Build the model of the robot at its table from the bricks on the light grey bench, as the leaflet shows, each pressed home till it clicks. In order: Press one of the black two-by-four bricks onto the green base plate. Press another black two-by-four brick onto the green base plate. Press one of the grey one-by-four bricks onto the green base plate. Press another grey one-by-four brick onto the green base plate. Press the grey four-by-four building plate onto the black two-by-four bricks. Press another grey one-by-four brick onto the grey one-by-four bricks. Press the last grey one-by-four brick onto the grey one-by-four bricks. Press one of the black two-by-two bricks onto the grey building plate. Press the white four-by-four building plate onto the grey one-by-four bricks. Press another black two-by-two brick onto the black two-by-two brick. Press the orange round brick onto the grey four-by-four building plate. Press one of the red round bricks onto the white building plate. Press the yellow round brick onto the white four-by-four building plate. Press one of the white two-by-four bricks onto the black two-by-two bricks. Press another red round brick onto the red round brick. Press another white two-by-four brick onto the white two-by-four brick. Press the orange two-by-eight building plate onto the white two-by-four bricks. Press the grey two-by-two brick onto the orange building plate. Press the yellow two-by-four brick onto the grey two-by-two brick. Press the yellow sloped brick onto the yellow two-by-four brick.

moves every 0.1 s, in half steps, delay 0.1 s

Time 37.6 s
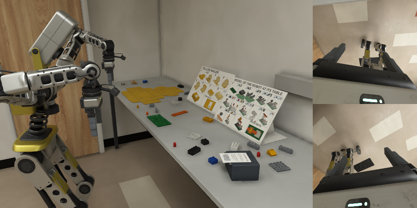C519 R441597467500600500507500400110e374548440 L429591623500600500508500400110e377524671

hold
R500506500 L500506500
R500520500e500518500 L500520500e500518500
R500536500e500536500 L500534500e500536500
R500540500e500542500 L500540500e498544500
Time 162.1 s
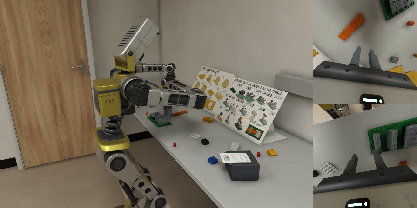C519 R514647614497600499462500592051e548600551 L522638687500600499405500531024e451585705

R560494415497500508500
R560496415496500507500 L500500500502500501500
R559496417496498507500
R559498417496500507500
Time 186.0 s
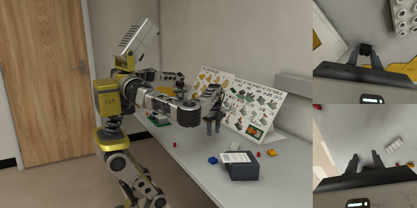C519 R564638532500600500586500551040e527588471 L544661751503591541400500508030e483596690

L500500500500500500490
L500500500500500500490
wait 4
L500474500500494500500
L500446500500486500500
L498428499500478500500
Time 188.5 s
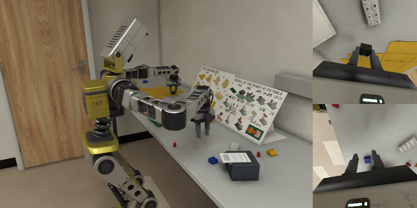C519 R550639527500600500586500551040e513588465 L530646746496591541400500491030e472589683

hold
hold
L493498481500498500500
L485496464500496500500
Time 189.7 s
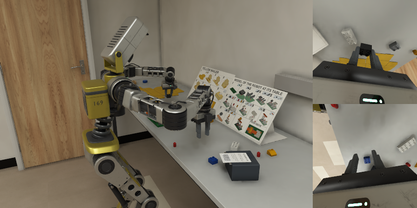C519 R550638527500600500586500551040e513588465 L517643714492591541402500481030e449588696

L457492400497490501500
L458492398499490502500
L458492398499490502500
L458494398499490502500e518490495
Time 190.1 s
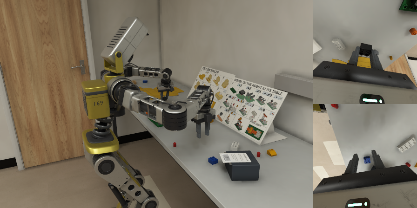C519 R550638527500600500586500551040e513588465 L509641692490591540403501474030e447587697

L458494398499490502500e530472490
Re500500500 L459494396499490502500e537462486
L458498398499490502500e542458482
L462506407497490501500e547452475
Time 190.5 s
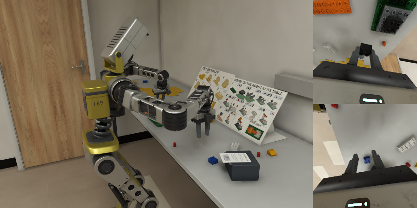C519 R550638527500600500586500551040e513588465 L500640670487591539405500467030e452583695

L466512422497490501500e546470472
L480524452e530496483
L491532480e514512492
L499522494
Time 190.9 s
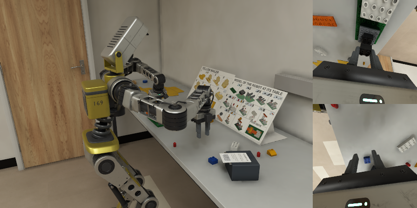C519 R550638527500600500586500551040e513588465 L493642654485591538408500462030e461577691

L501506498500500500500
hold
L502500501
hold
hold
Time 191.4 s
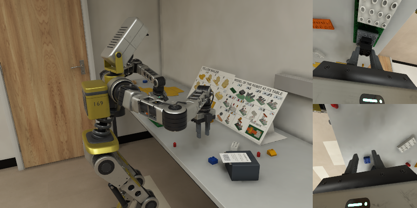C519 R550638527500600500586500551040e513588465 L493645654484591538408500462030e462578691

hold
L502500501
hold
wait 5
L498506499
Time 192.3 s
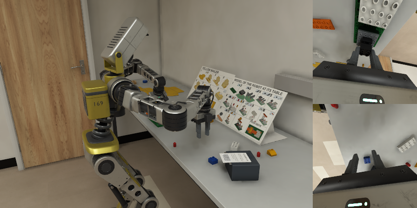C519 R550638527500600500586500551040e513588465 L494645654484591538408500462030e462578691

L497510501
L499512502
L500512500
L498512499
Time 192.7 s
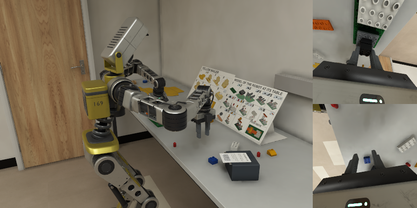C519 R550638527500600500586500551040e513588465 L493647654484591538408500462030e462579691

L498516499
L497522501
L496522500
L496524500
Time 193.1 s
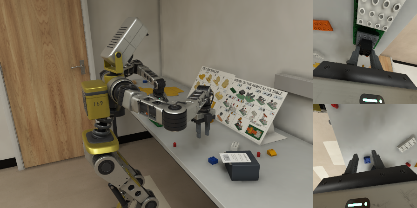C519 R550638527500600500586500551040e513588465 L493648654484591539408500462030e462580691

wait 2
L498514499
L498504499497500501510
L498502499
hold
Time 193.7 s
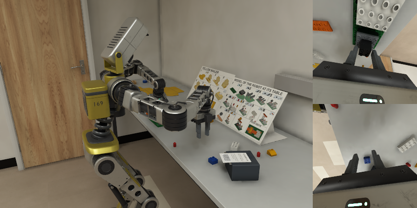C519 R550639527500600500586500551040e513589465 L493648654484591538407500462040e462580691

hold
hold
hold
L502476501
L497456505498498499500
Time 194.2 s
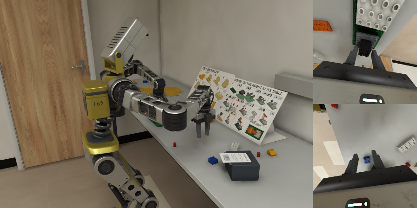C519 R550638527500600500586500551040e513588465 L493648654484591538408500462040e462580691

L480462525492496497500
L460480548487496494495
L448498564484494492500e376502547
L446512567483494494500
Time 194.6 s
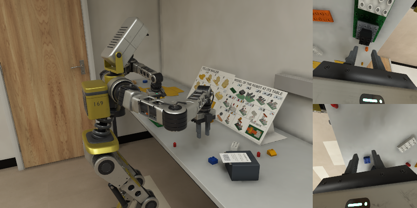C519 R550638527500600500586500551040e513588465 L489641659486593533408500460035e450578696

L450524561484494495500
L460532548487494494500
L477536528492496495500
L491536511
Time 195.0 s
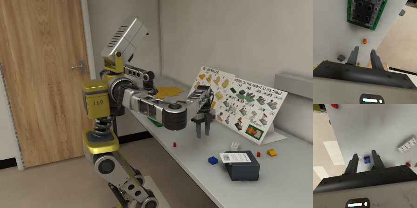C519 R550638527500600500586500551040e513588465 L478645672490597520410500456035e424581701

L499522502
L500506500500500500500
hold
hold
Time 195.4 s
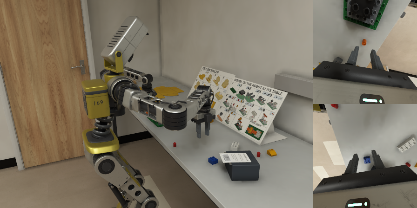C519 R550638527500600500586500551040e513588465 L477650673491598519411500455035e422582701

L506526502
L508552503
L505556503
L501542503
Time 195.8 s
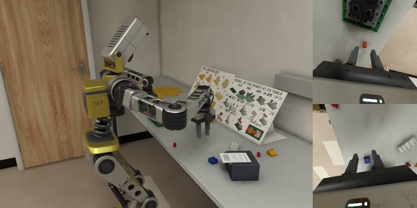C519 R550638527500600500586500551040e513588465 L478656673491598519411500455035e424584701

L500522500
hold
L500500500
L500500500500500500465
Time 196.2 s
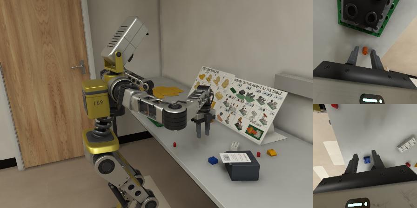C519 R550638527500600500586500551040e513588465 L478661674491598519411500455035e425585701

L500500500
hold
hold
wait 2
L500474500500504500500
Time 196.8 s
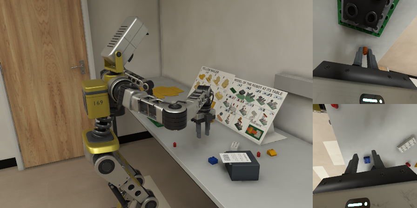C519 R550638527500600500586500551040e513588465 L478661674491598519411500455014e425585701

L501444498500508500500
L503418495500514500500
L505406489500518500500
L512404474500522500500e514466497
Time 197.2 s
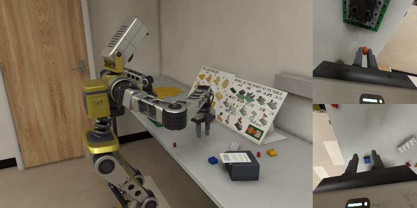C519 R550638527500600500586500551040e513588465 L478650673492598519408500461014e422583701

L519410455499524502500
L527436432501524503500
L534470415502524501500
L538510410500524500500
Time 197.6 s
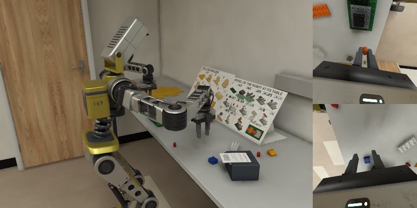C519 R550638527500600500586500551040e513588465 L482632664495598520403500477014e430576700

L533542417497524501500
L522568443497522501500
L513578468498518499500
L506568487499512497500e521528492
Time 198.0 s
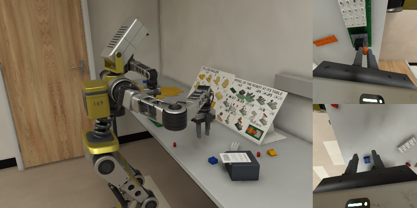C519 R550638527500600500586500551040e513588465 L489639647498598521400499494014e451576696

L502548497e508516498
L500524500500502500500
hold
hold
